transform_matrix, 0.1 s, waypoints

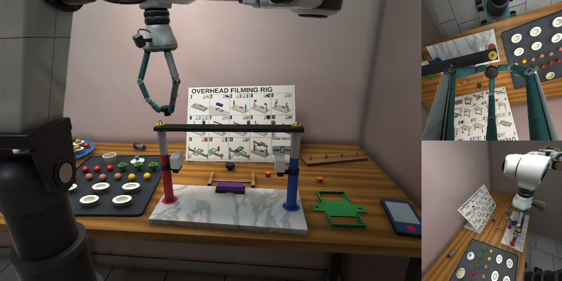R 335 -143 1085, 1 0 -100, 70 71 0, 28, tips 0 -20 199, 18 10 199, -18 10 199. Base. Camera -346 -366 1253, 92 15 -35, 14 -99 -5
matrix: -0.711 0.703 0.005 0.335 0.703 0.711 0.000 -0.143 -0.004 0.004 -1.000 1.085; gripper: 0.028; thumb: 0.000 -0.020 0.199; index: 0.018 0.010 0.199; middle: -0.018 0.010 0.199
base: 0.000 0.000 0.000

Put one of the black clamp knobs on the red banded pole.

matrix: -0.847 0.532 0.000 0.309 0.532 0.847 -0.006 -0.131 -0.003 -0.005 -1.000 1.108; gripper: 0.014; thumb: 0.000 -0.011 0.196; index: 0.004 0.002 0.194; middle: -0.004 0.002 0.194
base: 0.000 -0.001 0.000
